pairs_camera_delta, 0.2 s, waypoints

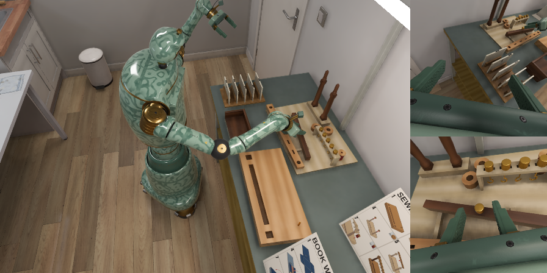R 475 -38 1366, 73 15 66, 38 71 -59, 47. L 143 -619 1591, 74 66 11, -52 68 -51, 110. Base. Camera 1173, -4 -62 -79

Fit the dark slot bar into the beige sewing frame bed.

R: position x=+2 y=+2 z=+2 rotation rx=+0.2 ry=+0.3 rz=+0.1 | L: position x=+0 y=+0 z=+0 | base forward=+0 left=+0 turn_left=+0.0
